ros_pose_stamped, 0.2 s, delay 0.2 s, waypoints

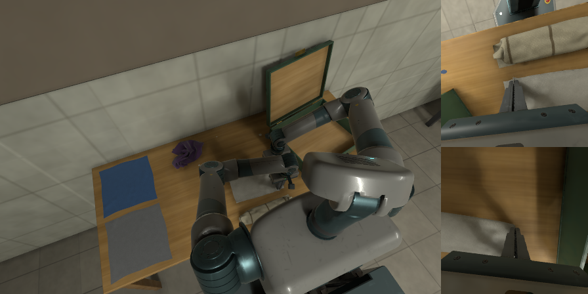R 458 -210 18, -13 1 -99, -9 -100 0, 3. L 363 -189 15, 0 0 -100, 9 100 0, 2. Base. Camera 5 231 1168, 51 -17 -84, -37 -93 -4
right_pose: {position: {x: 0.4582, y: -0.2101, z: 0.0182}, orientation: {x: -0.997, y: 0.044, z: 0.066, w: 0.002}}
right_gripper: {position: 0.0029}
left_pose: {position: {x: 0.3631, y: -0.1895, z: 0.0145}, orientation: {x: 0.046, y: 0.999, z: 0.000, w: 0.002}}
left_gripper: {position: 0.0020}
base: {forward: 0.0000, left: 0.0000, turn_left: 0.000}

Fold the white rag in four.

right_pose: {position: {x: 0.4576, y: -0.2099, z: 0.0174}, orientation: {x: -0.997, y: 0.044, z: 0.061, w: 0.004}}
right_gripper: {position: 0.0033}
left_pose: {position: {x: 0.3632, y: -0.1924, z: 0.0126}, orientation: {x: 0.045, y: 0.999, z: -0.002, w: 0.006}}
left_gripper: {position: 0.0135}
base: {forward: 0.0010, left: 0.0000, turn_left: 0.000}
